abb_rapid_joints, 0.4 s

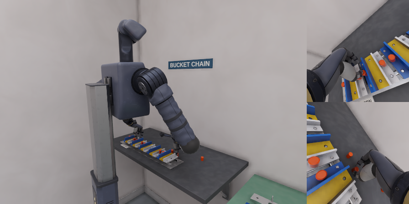R joints 25 17 -72 88 9 -47 33, 423 49 26, 3 2 -100, 75 65 3, 5, tips 15 31 124, 16 59 126, 6 44 66, -10 41 58, -22 40 53. L joints -34 77 -31 120 -21 -42 105, 282 382 72, 2 1 -100, -98 -18 -2, 14, tips 14 -28 123, 16 -70 125, 6 -43 74, -10 -40 66, -21 -40 59. Torso joints 915. Base. Camera -323 -890 617, 50 85 -18, 86 -51 -2
T_ROB_R: MoveAbsJ [25.5,17.0,-71.6,88.2,9.3,-47.5,33.4], vmax, fine, tool0;
T_ROB_R: g_MoveTo 4.8;
T_ROB_R: Set_thumb [14.6,31.5,124.2];
T_ROB_R: Set_index [16.4,58.6,125.5];
T_ROB_R: Set_middle [6.4,44.0,65.5];
T_ROB_R: Set_ring [-9.9,40.9,57.8];
T_ROB_R: Set_little [-21.5,40.4,52.5];
T_ROB_L: MoveAbsJ [-34.0,77.3,-31.0,119.9,-21.3,-42.5,104.8], vmax, fine, tool0;
T_ROB_L: g_MoveTo 13.8;
T_ROB_L: Set_thumb [14.3,-27.6,122.8];
T_ROB_L: Set_index [15.6,-69.6,125.2];
T_ROB_L: Set_middle [6.2,-43.1,73.9];
T_ROB_L: Set_ring [-9.9,-39.9,65.5];
T_ROB_L: Set_little [-21.1,-39.6,59.0];
Set_torso [915.2];
Set_base [0.0,0.0,0.0];

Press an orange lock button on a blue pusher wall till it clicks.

T_ROB_R: MoveAbsJ [25.5,17.2,-71.6,88.7,9.4,-47.8,33.4], vmax, fine, tool0;
T_ROB_R: g_MoveTo 0.0;
T_ROB_R: Set_thumb [16.1,47.9,119.3];
T_ROB_R: Set_index [18.0,43.5,120.3];
T_ROB_R: Set_middle [6.4,45.0,63.1];
T_ROB_R: Set_ring [-9.9,42.2,56.0];
T_ROB_R: Set_little [-21.7,41.9,50.5];
T_ROB_L: MoveAbsJ [-35.2,78.1,-30.4,121.4,-22.3,-44.2,105.9], vmax, fine, tool0;
T_ROB_L: g_MoveTo 19.8;
T_ROB_L: Set_thumb [15.3,-21.6,124.8];
T_ROB_L: Set_index [15.5,-70.0,125.1];
T_ROB_L: Set_middle [6.2,-43.1,74.0];
T_ROB_L: Set_ring [-9.9,-39.9,65.0];
T_ROB_L: Set_little [-21.7,-39.5,58.4];
Set_torso [914.1];
Set_base [0.1,0.0,0.0];
